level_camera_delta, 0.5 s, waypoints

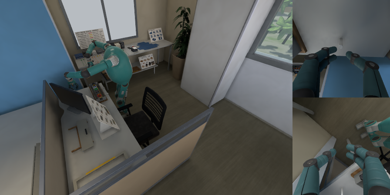R -870 924 1727, -1 100 0, 98 1 -22, 25, tips 0 -22 146, 12 21 146, -12 20 146. L -978 959 1302, -11 98 18, -85 -1 -52, 22, tips 0 20 145, 12 -19 147, -12 -19 146. Base. Camera 1815, -2 66 75, 100 3 0

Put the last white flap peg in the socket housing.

R500500500500500500499t500501501i500501500m500501500 L498543503501500499499t500500500i500500500m500500500 B500500500
